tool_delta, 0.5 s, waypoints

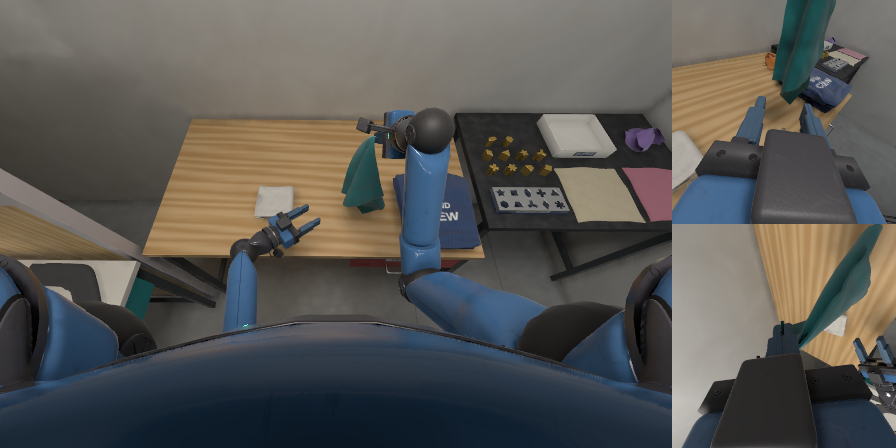R 112 478 486, -21 71 67, 0 68 -73, 3. L -79 708 391, 77 18 61, 62 0 -78, 51. Base. Head 0 63. Camera 1742, 0 89 45, 100 0 0

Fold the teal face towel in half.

R501500500501499500497 L500500500 B500500500
